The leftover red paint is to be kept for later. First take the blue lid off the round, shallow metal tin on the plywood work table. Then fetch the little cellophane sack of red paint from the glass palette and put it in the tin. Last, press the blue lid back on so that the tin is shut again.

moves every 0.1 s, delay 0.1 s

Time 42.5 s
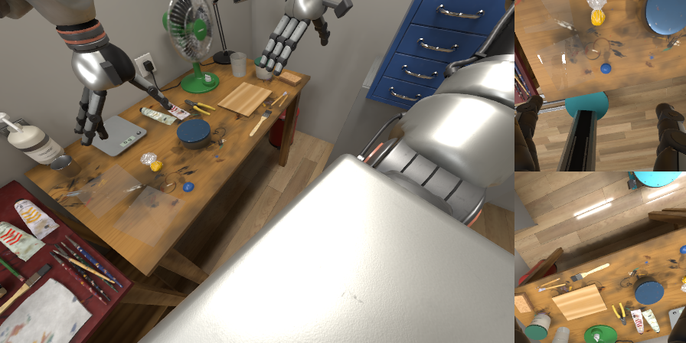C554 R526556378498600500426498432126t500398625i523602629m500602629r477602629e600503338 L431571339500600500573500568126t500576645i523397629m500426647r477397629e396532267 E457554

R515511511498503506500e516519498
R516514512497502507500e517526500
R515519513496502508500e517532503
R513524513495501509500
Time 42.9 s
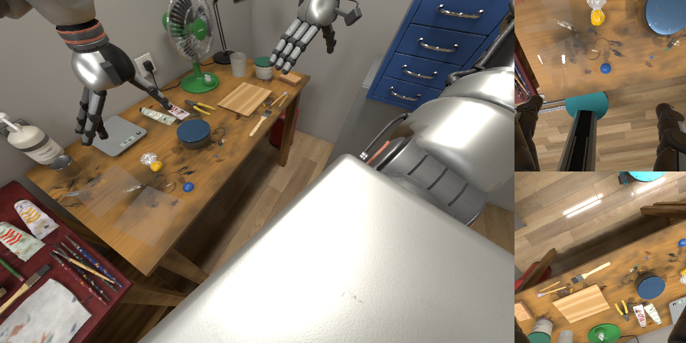C554 R532561383488599496424488436126t500398625i523602629m500602629r477602629e607513338 L431571339500600500573500568126t500576645i523397629m500426647r477397629e396532267 E457554

R509529513494500510500e512541507
R502534512494499510500e507545510
R493537511494497509500e501545513
R484538509494494509500e493547518
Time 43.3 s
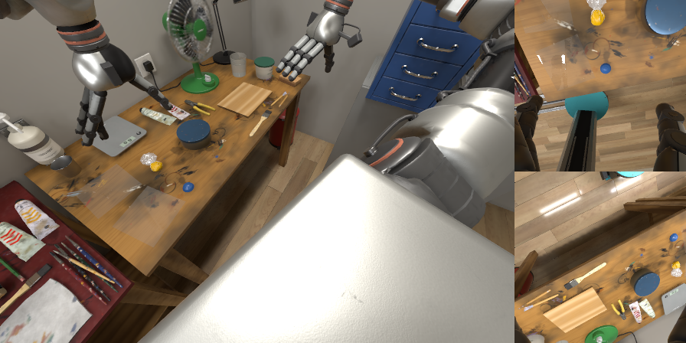C554 R535574388473595487427471438126t500398625i523602629m500602629r477602629e612532341 L431571339500600500573500568126t500576645i523397629m500426647r477397629e396533267 E457554

R474539507495492509500e486547522
R463537505496490508500e479545523
R454534502496487507500e470539527
R447529499498485506500e462529528
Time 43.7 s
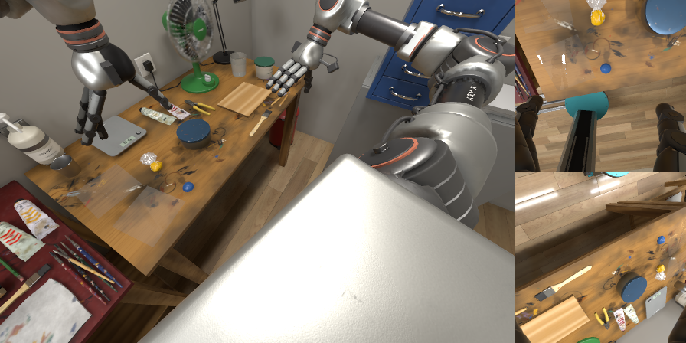C554 R524591391462589475441456433126t500398625i523602629m500602629r477602629e606553350 L431571339500600500573500568126t500576645i523397629m500426647r477397629e396532267 E457554

R440523496500483505500e456523528
R438518494502483503500e452513527
R439511493504482501500e449503525
R442505493507482499500e446497523
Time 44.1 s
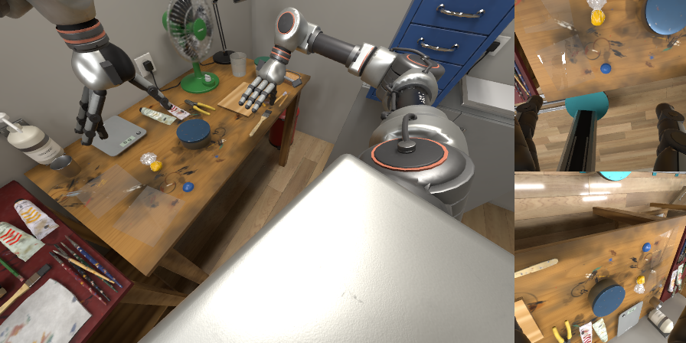C554 R498601389464586464463451421126t500398625i523602629m500602629r477602629e586563362 L431571339500600500573500568126t500576645i523397629m500426647r477397629e396532266 E457554

R446501493509483498500e448489519
R451497495510484497500e450482515
R458492498511486495500e453476511
R465490502513487494500e458471508
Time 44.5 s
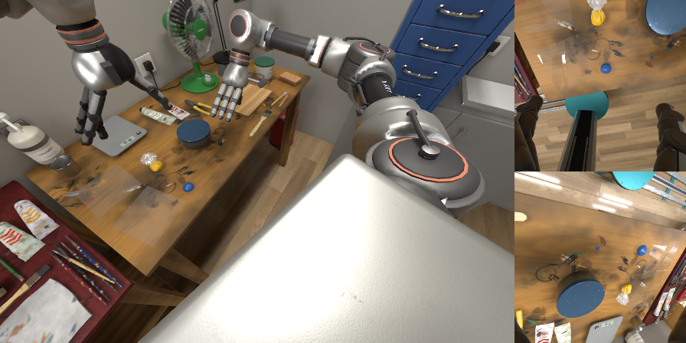C554 R474602387477591466485462409126t500398625i523602629m500602629r477602629e562559371 L431571339500600500573500568126t500576645i523397629m500426647r477397629e396532267 E457554

R471488505514489495500e463470504 Le500501500
R476487507514491495500e467470501
R481486508513493494500e473470498
R485486509511494495500e476474497
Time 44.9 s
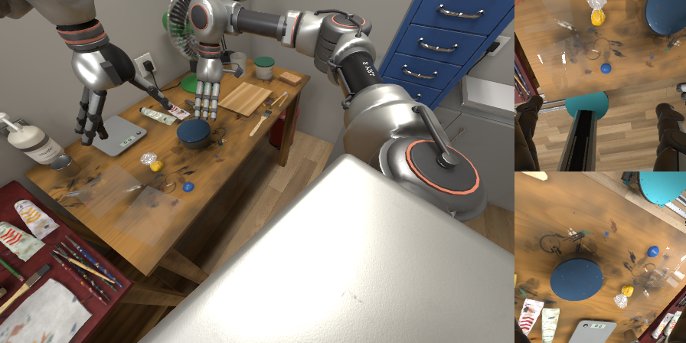C554 R461598389490598482499482402126t500398625i523602629m500602629r477602629e545546373 L431571339500600500573500568126t500576645i523397629m500426647r477397629e396532267 E457554

R489486509510495496500e480479497
R492488507508496496500e486482496
R495491505506498497500
R497495503504499498500
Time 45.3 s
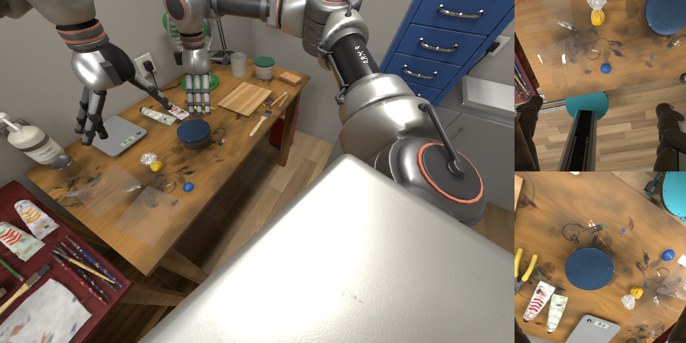C554 R456592393499600496507496400126t500398625i523602629m500602629r477602629e536535372 L431571339500600500573500568126t500576645i523397629m500426647r477397629e396532267 E457554

R499498501
hold
hold
R498503501t500502502i500498501m500498501r500498501 L501509505506504503500
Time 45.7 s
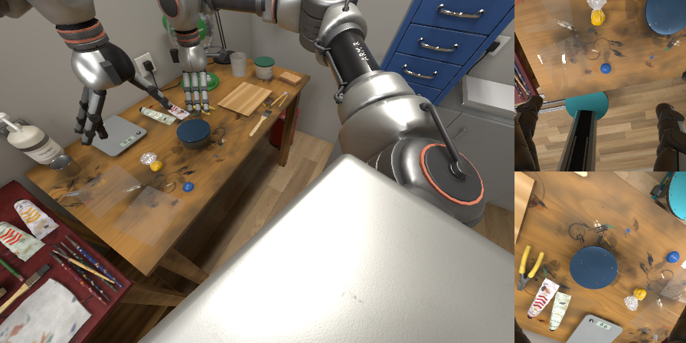C554 R455590394500600500508500400126t500398625i523602629m500602629r477602629e535534371 L431571339500600500573500568126t500576645i523397629m500426647r477397629e396532267 E457554

R496506501t500505505i500492505m500492505r500492505 L503518509512507505500
R495508501i500489507m500489507r500489507 L503520511513508506500
R495509501t500505505i500495503m500495503r500495503 L503520511514509506500
R494510502t500506505i500496502m500496502r500496502 L504520511514509506500
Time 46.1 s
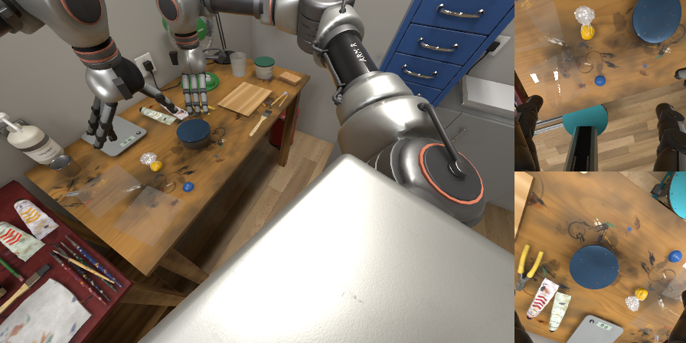C554 R454592395500600500508500400126t500401628i523596633m500596633r477596633e533535371 L432577343494599514579496561126t500576645i523397629m500426647r477397629e393535265 E457554

R493510502t500504503i500500499m500500499r500500499 L503520511514508506500
R492511501t500513508i500494503m500494503r500494503 L503521511514508506500
R492513502t500502502i500501500m500501500r500501500 L503521511514509505500
R492513502t500510506i500496503m500496503r500496503 L503521511514509505500
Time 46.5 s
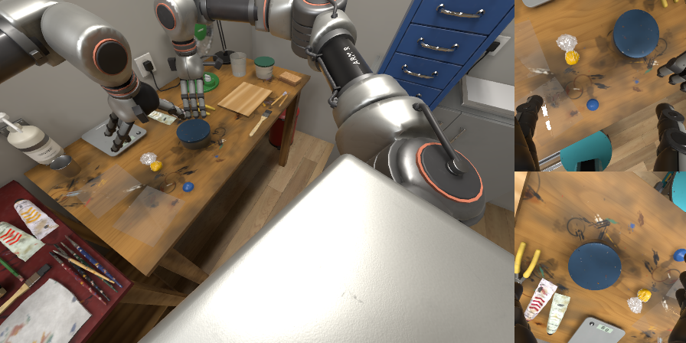C554 R450597395500600500508500400126t500407633i523592635m500592635r477592635e530537371 L433586349488593536587492549126t500576645i523397629m500426647r477397629e389539263 E457554

R491514502t500498499i500501500m500501500r500501500 L503521511514508506500
R491514502501500501500i500499500m500499500r500499500 L503520510514508506500
R491514502 L503521511514509506500
R491514502 L502521511514509506500
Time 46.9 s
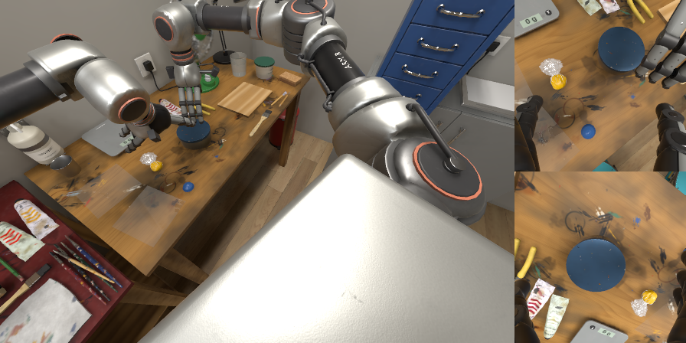C554 R447603396500600500508500400126t500411636i523590636m500590636r477590636e526540371 L435595354486582556593492535126t500576645i523397629m500426647r477397629e386544260 E457554

R491514502 L502521511514508506500
R491513502 L502521511514508506500
R492513502 L502522511515509506500
R493512502 L501522510515509506500
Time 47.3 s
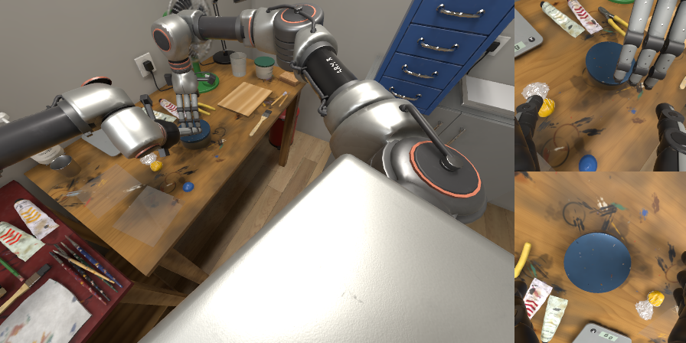C554 R443609397500600500508500400126t500409635i523590636m500590636r477590636e521544370 L436604360488566574598495520126t500576645i523397629m500426647r477397629e384551259 E457554

R492511502 L501524511513508505500
R493510501 L501531514509505503500
R494510501 L500538516
R494509502 L499537515
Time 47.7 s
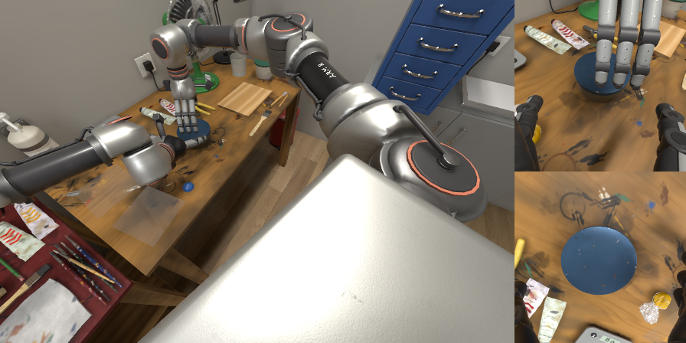C554 R439614398500600500508500400126t500409635i523590636m500590636r477590636e517547370 L437616365494551586600500508126t500576645i523397629m500426647r477397629e384562258 E457554

R495508502 L499532513e513519507
L499519507e508510504
Le502503501
R500500499 L499500500
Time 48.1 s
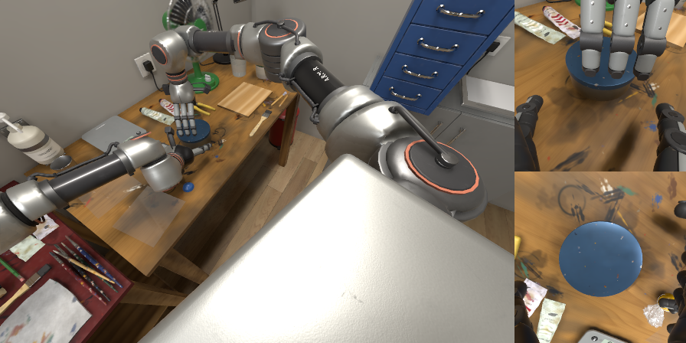C554 R437618398500600500508500400126t500409635i523590636m500590636r477590636e514549368 L437629370494550586600500507126t500576645i523397629m500426647r477397629e389571261 E457554

hold
hold
hold
L499500500
hold
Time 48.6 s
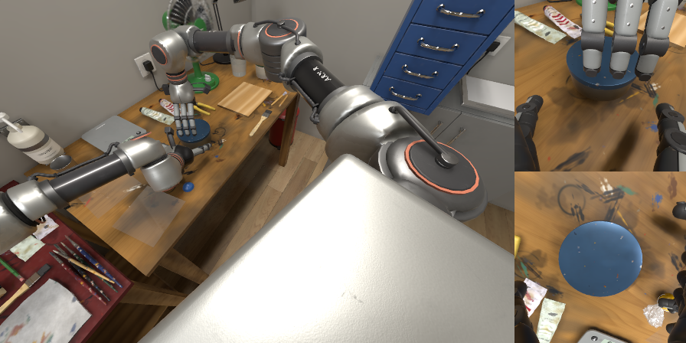C554 R437618398500600500508501400126t500409635i523590636m500590636r477590636e514549369 L436629371493550586600500508126t500576645i523397629m500426647r477397629e389571261 E457554

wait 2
R497512499t500501501i500501500m500501500r500501500
R495524498499500500500t500505503i500498501m500498501r500498501
R496527499t500502501i500499501m500499501r500499501
R497525500t500505504i500495504m500495504r500495504
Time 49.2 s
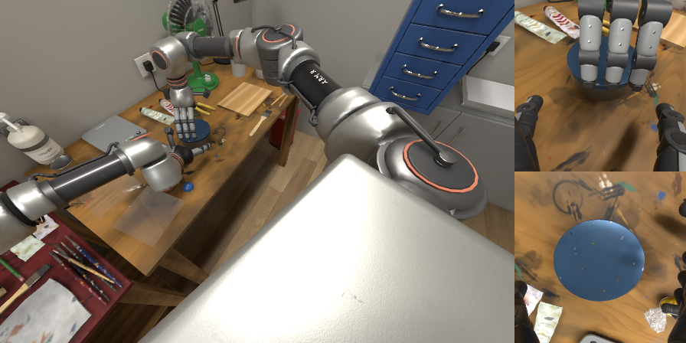C554 R436623398500600500508500400126t500409635i523591636m500591636r477591636e513552368 L436629371493550586600500508126t500576645i523397629m500426647r477397629e389571261 E457554

R499520499t500503502
R500514499t500505504i500493505m500493505r500493505 L500501502
R500507500t500510506i500490506m500490506r500490506 L500506512501500501500
Rt500511507i500487507m500487507r500487507 L500513523
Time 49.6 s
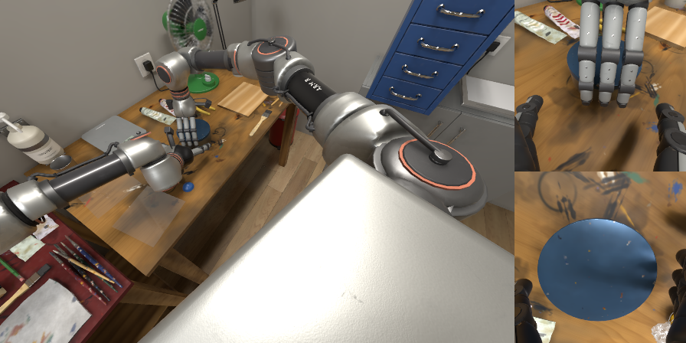C554 R435632398500600499508499400126t500414638i523586640m500586640r477586640e511557367 L436629371493550586600500508126t500576645i523397629m500426647r477397629e389571261 E457554

Rt500512505i500488505m500488505r500488505 L500516529
Rt500511503i500489503m500489503r500489503 L500516531
Rt500500499i500492501m500492501r500492501 L500511527
Rt500493497i500494501m500498501r500494501 L500506521
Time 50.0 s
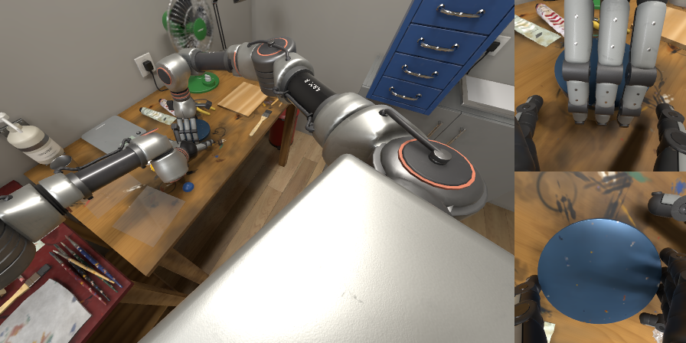C554 R435632398500600500508500400126t500425644i523572646m500573646r477572646e511557367 L436635383493550586600500508126t500576645i523397629m500426647r477397629e399574267 E457554

Rt500496499i500498501m500496502r500499501 L499504516
Rt500510504i500496502m500494502r500494502 L499502513
R500500500t500521507i500488503m500486503r500489503 L500501507
Rt500526508i500485503m500483504r500486503 L500500502
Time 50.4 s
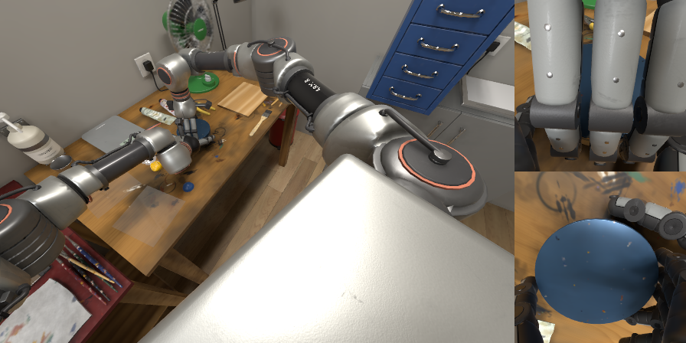C554 R435632398500600500508500400126t500421643i523568647m500570647r477567647e511557367 L436637391493550587600500508126t500576645i523397629m500426647r477397629e406575272 E457554

Rr500487503
Rt500529508i500482501m500479502r500482501 Lt500497500m500503500
Rr500483501 Lt500492500m500509500
Rt500530508r500484501 Lt500488500m500512500
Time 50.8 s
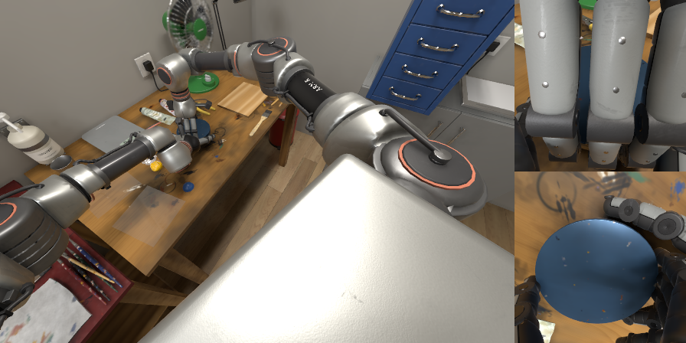C554 R435632398500600500508500400126t500422643i523565647m500568647r477564648e511557368 L436637392493550587600500508126t500575645i523397629m500427647r477397629e407575272 E457554

Lt500489500m500511500
Lt500493500m500499500
Lt500494503i500501501m500516504r500501501
Lt500483505i500504504m500534504r500504504
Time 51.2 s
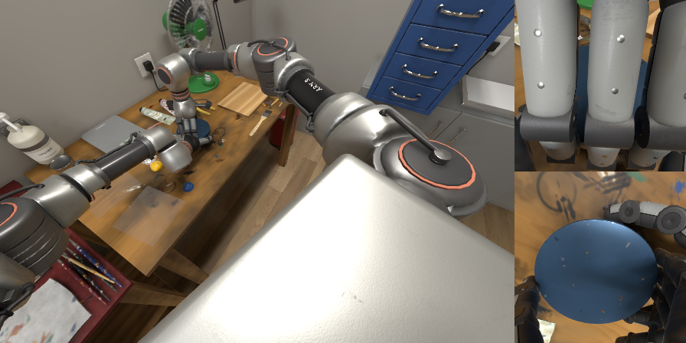C554 R435632398500600500507500400126t500422643i523564646m500567646r477563647e511557367 L436637392493550587600500508115t500567645i523397629m500434646r477397629e407575272 E457554

Lt500474505i500507506m500548500r500507506
Lt500472504i500508506m500544499r500508506
Lt500470503i500507505m500545498r500507505
Li500506505r500506505
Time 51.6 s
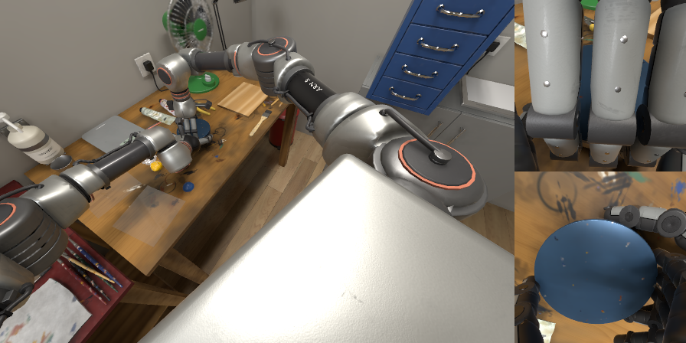C554 R435632398500600500508500400126t500421643i523564646m500567646r477563647e511557368 L436637392493550587600500508112t500567646i523403634m500438648r477403634e407575272 E457554

Lt500471502i500507504r500507504
Li500507504r500507504
Li500506504r500506504
R500499500t500530508i500485502m500482503 Li500507504r500507504
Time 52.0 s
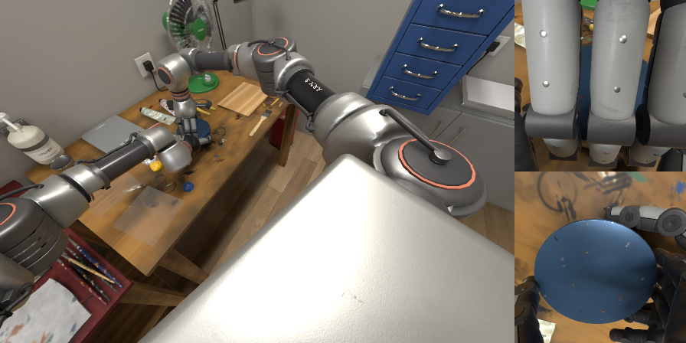C554 R435632398500600500508500400126t500421643i523564646m500567646r477563647e511557368 L436637392493550587600500508111t500567646i523412640m500437648r477412640e407575272 E457554

R500497500
R500495500 Li500503502r500503502
R500493500 Li500502501r500502501
R500492500
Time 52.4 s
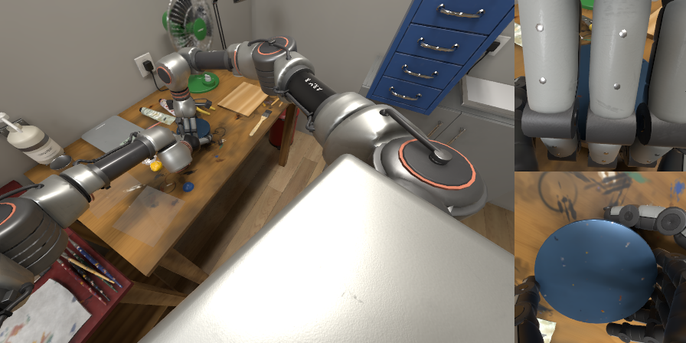C554 R435631398500600500508500400126t500421643i523564646m500567646r477563647e511556367 L436637391493550587600500508111t500566646i523418644m500437648r477418644e407575272 E457554

R500492500 L500500500i500501500r500501500
R500495500
Li500501500r500501500
Li500502501r500502501
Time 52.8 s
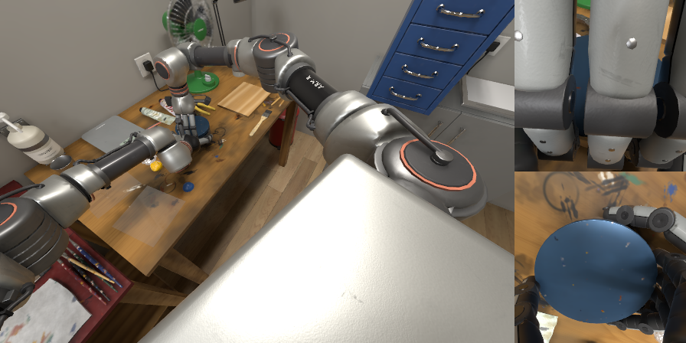C554 R435628398500600500508500400126t500421643i523564646m500567646r477563647e512555368 L436637392493550587600500508111t500566646i523419644m500437648r477419644e407575272 E457554

hold
Rt500529508m500481503 E501500
E513497
E534491
E562484
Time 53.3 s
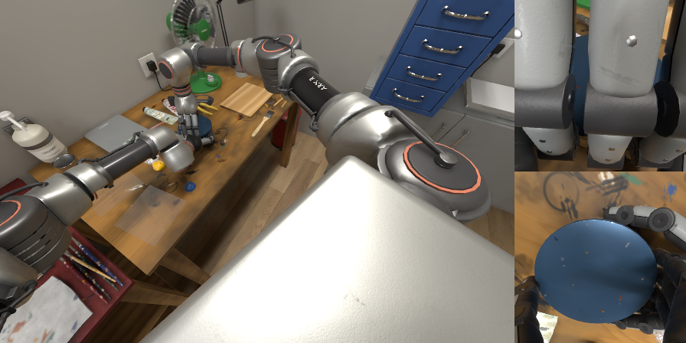C553 R440628400500600500505500400126t500421643i523564646m500567646r477563647e515555367 L440637393495550587600500505111t500566646i523421645m500437648r477421645e408575275 E459554

E591477
E617471
E638465
E653461
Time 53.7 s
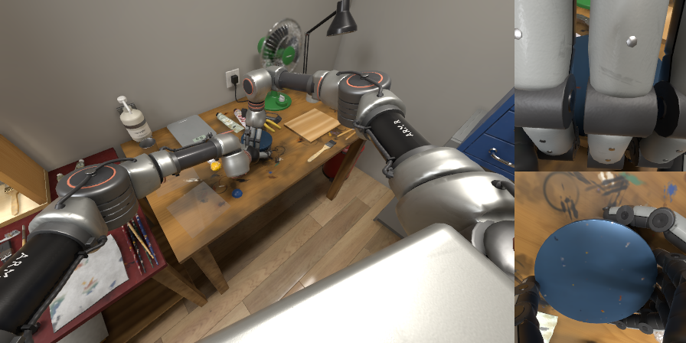C547 R512630408500600500464500407126t500421643i523564646m500567646r477563647e568557348 L510639402530550581594500465111t500566646i523421645m500437648r477421645e433577306 E482548

E661459
E663459
E657461
Rt500528508i500484503 E645464
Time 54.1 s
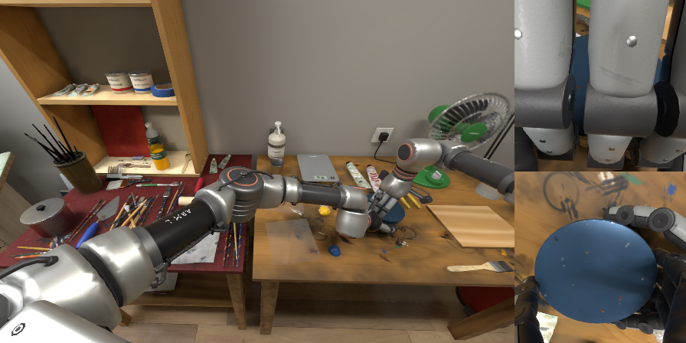C537 R625634355499600500412500452126t500421643i523564646m500567646r477563647e628561273 L619643352576550542548500412111t500566646i523421645m500437648r477421645e498580330 E523537

E626468
E602474
E573482
E542490
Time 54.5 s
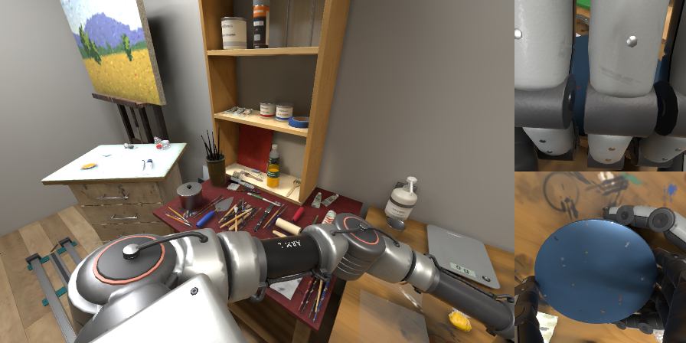C529 R672637271500600500400500505126t500421643i523564647m500567646r477563647e633563199 L666646272587550496496500400111t500566646i523421645m500437648r477421645e550583315 E554529

hold
hold
hold
hold
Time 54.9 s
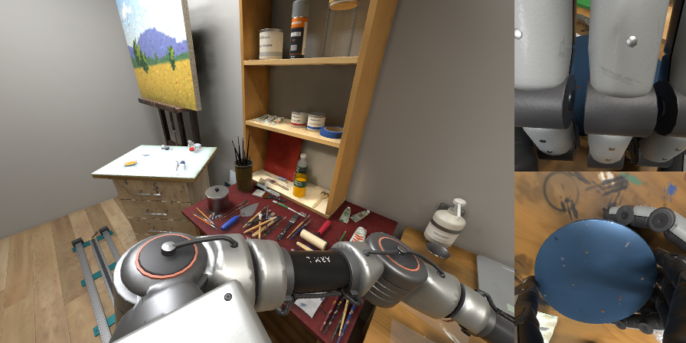C528 R675637253500600500401500515126t500421643i523564647m500567646r477563647e629564186 L669646254586550488485500401111t500566646i523421645m500437648r477421645e559584309 E560528

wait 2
Lt500478503i500501500m500534501r500501500
Lt500493502i500501500m500512502r500501500
Lt500501500i500499500m500499500r500499500
Lt500501500i500499500m500499500r500499500
Lt500501500m500498500
Lt500502500m500498500
Lt500506500i500496498m500494500r500496498
Rt500527508m500480503 Lt500506500i500488493m500493500r500488493
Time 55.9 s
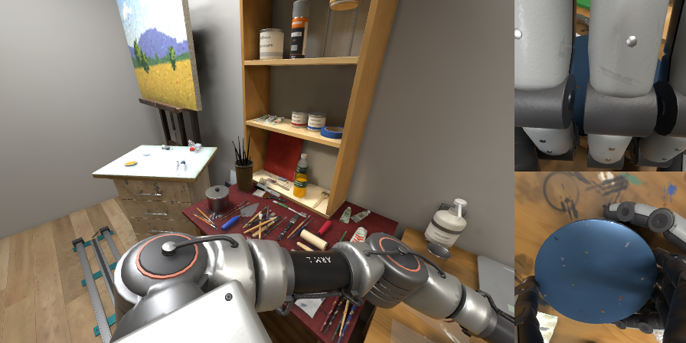C528 R675637253500600500401500515126t500421643i523564647m500567646r477563647e629564186 L669646254586550488485500401119t500570645i523421645m500433647r477421645e559584309 E560528

Li500483489r500483489
Li500484489r500484489
Li500487491m500499500r500487491
Li500492494r500492494
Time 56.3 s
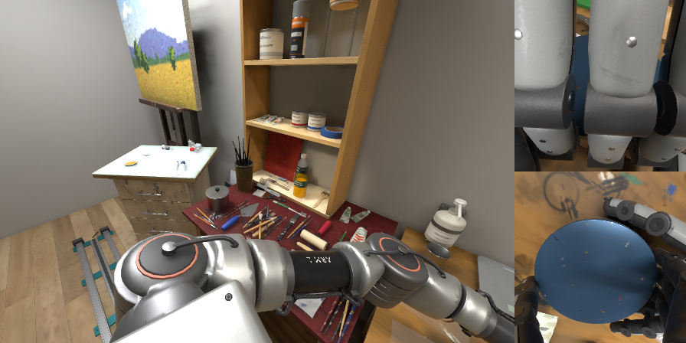C528 R675637253500600500401500515126t500421643i523564647m500566646r477563647e629564186 L669646254586550487485500401126t500576645i523404635m500427647r477404635e559584309 E560528

L498499500i500495496r500495496
L488495502
L477491504
L467486507e490491534
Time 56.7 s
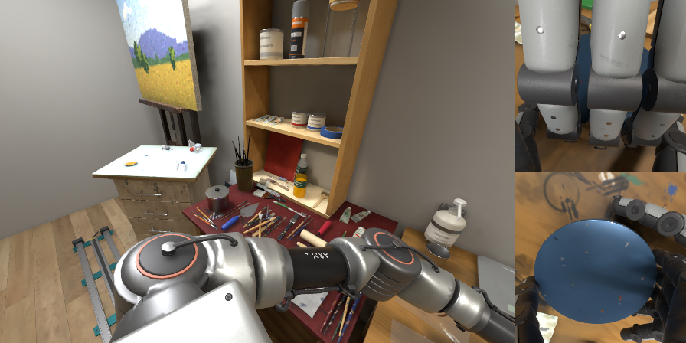C528 R675637253500600500401500515126t500421643i523564647m500566646r477563647e629564186 L665645255586550488485500401126t500575645i523398630m500426647r477398630e558584312 E560528

R499497501 L460483509500500501500
R500486500 L457482513500500505500
R500473498 L457483516501499510500
R497463492 L459482520501498513500
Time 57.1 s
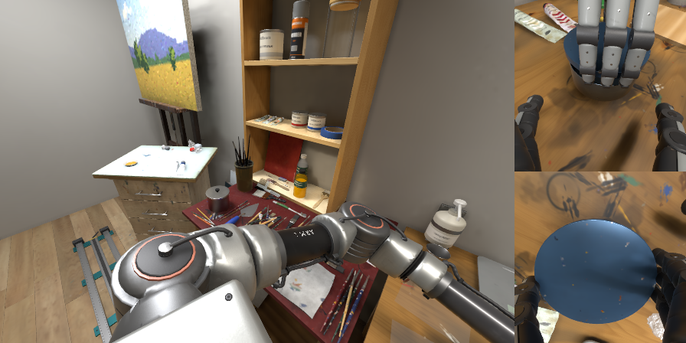C528 R675633253500600500401500515126t500421643i523564647m500566646r477563647e629563185 L648638260584553488486500401126t500575645i523398630m500426647r477398630e553579328 E560528

R492460484t500526508 L460482522501498514500
R486470470e501477463 L461482523501499515500
R482482458 L461482524501499516500
R480489453 L461482523502498516500
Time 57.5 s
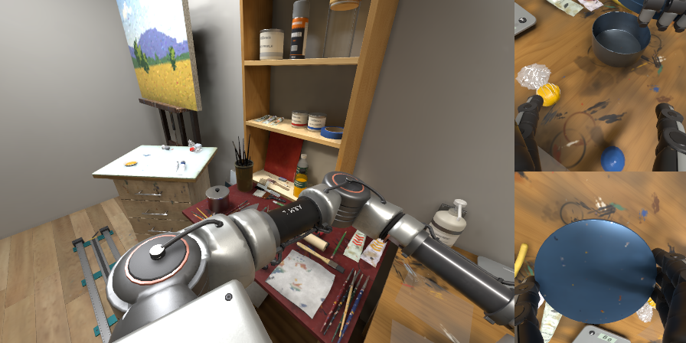C528 R671619243501600500401501515126t500421643i523563647m500566646r477563647e630553174 L630630269571570491489499401126t500575645i523398630m500426647r477398630e547567341 E560528

R479492452 L461482523502498516500e484472519
R479493452 L461483524501498516500e481474520
R479492452 L461483524501498516500e480478519
R479492452 L461482524501498516500e479480518
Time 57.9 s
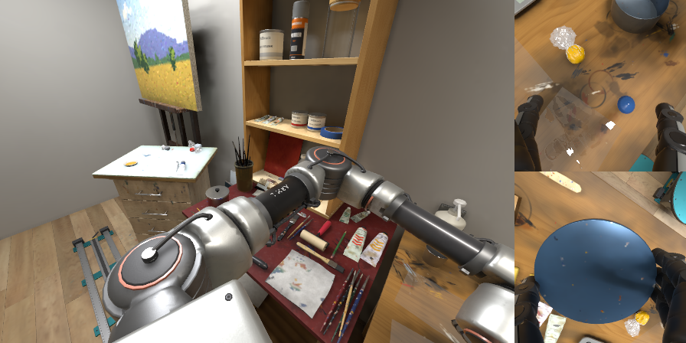C528 R662615222501600501401501515126t500421643i523563647m500566646r477563647e626549150 L612623280554584495492499400126t500575645i523398630m500426647r477398630e539555351 E560528

R479493452 L461482524501498516500
R479493452 L461482524501498516500
R479493452 L461482524501498516500
R479492452 L461483524501499516500
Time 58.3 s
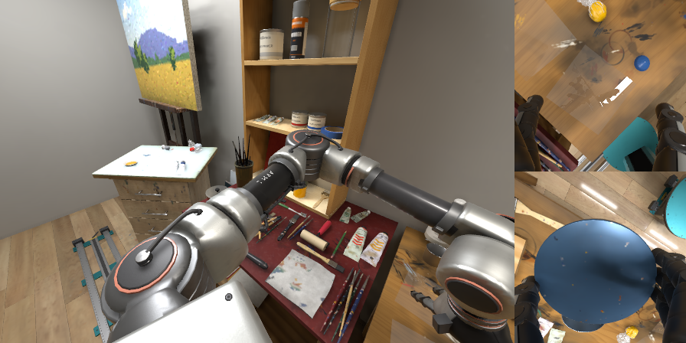C528 R652611201501600501401501515126t500421643i523563647m500566646r477563647e617550128 L594615291534594497496499400126t500575645i523398630m500426647r477398630e529547359 E560528

R479492452 L461483523501499516500
R480493453 L462483523501498516500
R481493455 L464484522501498515500
R482494460 L468486520501498513500
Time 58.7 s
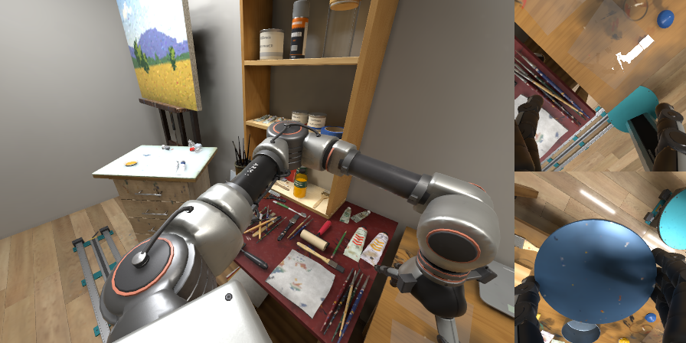C528 R643608180501600501401500515126t500421643i523563647m500566646r477563647e604554110 L576607301513599499499499400126t500575645i523398630m500426647r477398630e518543366 E560528

R486495468 L474488516501499511500e485492506
R492498482t500525508i500485502r500485502 L485494509501499507500
R498500494
L501500501500500502500
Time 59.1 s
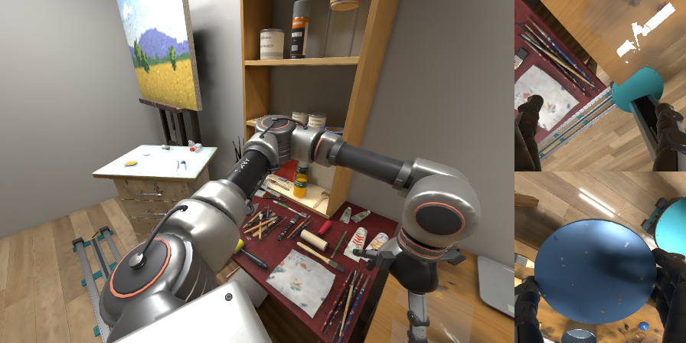C528 R638606169500600501401500515126t500421643i523563647m500566646r477563647e594558100 L567603307501600500501500400126t500575645i523398630m500426647r477398630e512541369 E560528

hold
hold
hold
hold
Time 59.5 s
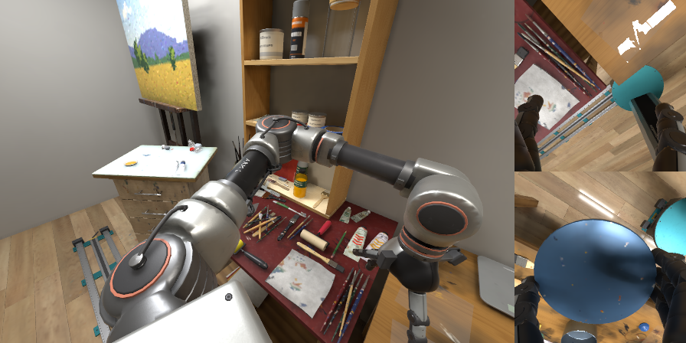C528 R638606169500600500401500515126t500420643i523563647m500566646r477562647e593558100 L567603307500600500500500400126t500575645i523398630m500426647r477398630e512540369 E560528

L500500500
hold
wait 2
B500501500
B499504501
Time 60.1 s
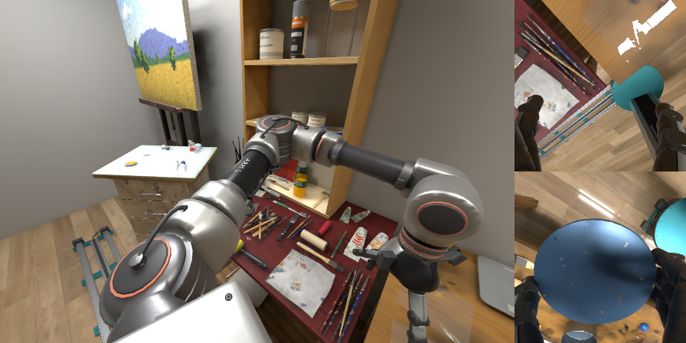C528 R638606169500600500401500515126t500420643i523563647m500566646r477562647e593558100 L567603307500600500500500400126t500575645i523398630m500426647r477398630e512540369 E560528

B497509501
B496514501
B495519501
R499499501 B493523502
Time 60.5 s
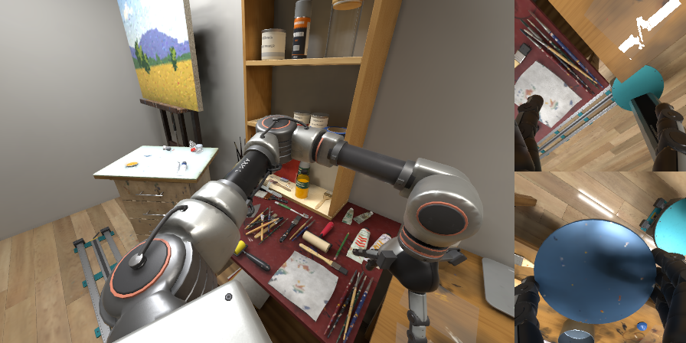C528 R638606169500600500401500515126t500420643i523563647m500566646r477562647e593558100 L566603307499600500500500400126t500575645i523398630m500426647r477398630e512540369 E560528

B491527502
L499500500 B491531503
B490535503
B488539503
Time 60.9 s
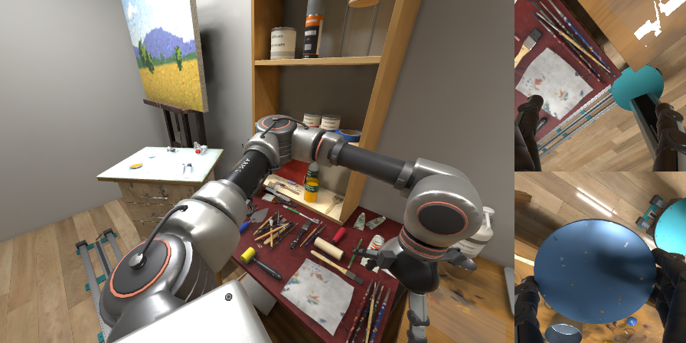C528 R638606169500600501401500515126t500420643i523563647m500566646r477562647e593558100 L567603307499600500500500400126t500575645i523398630m500426647r477398630e512540369 E560528

B488544503
B487547504
B486550504
Rt500524508i500486502m500480503 B486553504
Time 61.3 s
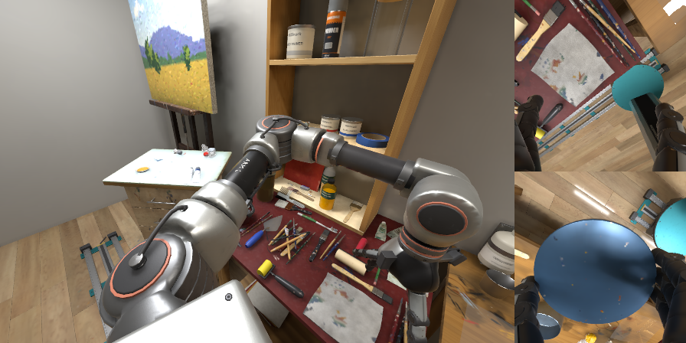C528 R638606169500600500401500515126t500420643i523563647m500566646r477562647e593558100 L566603307499600500500500400126t500575645i523398630m500426647r477398630e512540369 E560528

B484556504
B484559505
B484562505
B483564505
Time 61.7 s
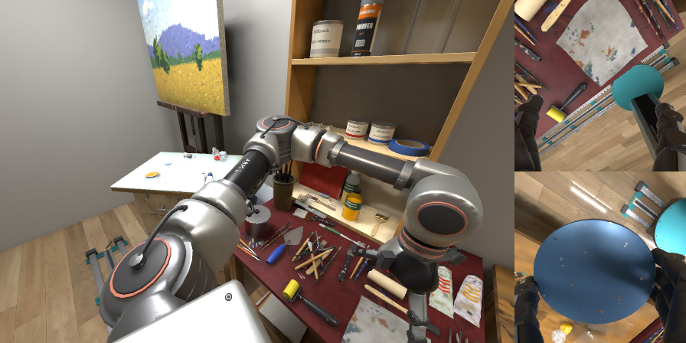C528 R638606169500600500401500515126t500420643i523563647m500565646r477562647e591558103 L566603307499600500500500400126t500575645i523398630m500426647r477398630e509540372 E560528

B483566505
B483567505
B483569505
B483570505
